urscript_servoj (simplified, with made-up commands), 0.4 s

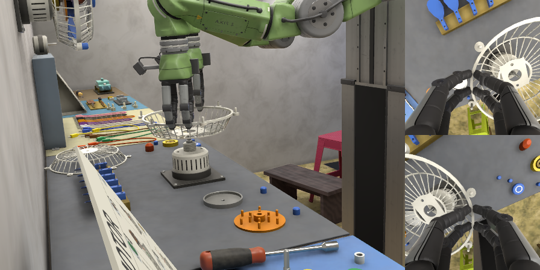R joints -17 -27 61 77 122 145 -106, 414 -94 162, 0 0 -100, -42 -91 0, 0, tips 18 -8 146, 18 7 146, -18 7 146, -18 -8 146. L joints -13 -10 65 50 131 133 -151, 501 98 162, -1 0 -100, -42 -91 0, 0, tips 18 7 146, 18 -7 146, -18 -8 146, -18 7 146. Torso joints 837. Base. Camera 753 1069 355, -29 -93 -22, -95 31 -7
right: servoj([-0.3008, -0.4642, 1.0711, 1.3406, 2.1311, 2.5357, -1.8466])
right: rq_move(255)
right: set_thumb([0.018, -0.008, 0.146])
right: set_index([0.018, 0.007, 0.146])
right: set_middle([-0.018, 0.007, 0.146])
right: set_ring([-0.018, -0.008, 0.146])
left: servoj([-0.2321, -0.1789, 1.1307, 0.8804, 2.2855, 2.3232, -2.6283])
left: rq_move(255)
left: set_thumb([0.018, 0.007, 0.146])
left: set_index([0.018, -0.007, 0.146])
left: set_middle([-0.018, -0.008, 0.146])
left: set_ring([-0.018, 0.007, 0.146])
set_torso([0.837])
set_base([0.000, 0.000, 0.0000])

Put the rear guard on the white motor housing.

right: servoj([-0.2948, -0.4434, 0.9950, 1.3610, 2.1851, 2.4648, -1.8004])
right: set_thumb([0.018, 0.002, 0.142])
right: set_index([0.018, -0.010, 0.138])
right: set_middle([-0.018, -0.008, 0.139])
right: set_ring([-0.018, 0.008, 0.138])
left: servoj([-0.2363, -0.1659, 1.0702, 0.8926, 2.3250, 2.2619, -2.5819])
left: set_thumb([0.019, -0.004, 0.142])
left: set_index([0.017, 0.009, 0.138])
left: set_middle([-0.018, 0.008, 0.138])
left: set_ring([-0.019, -0.008, 0.139])
set_base([0.000, 0.000, -0.0003])
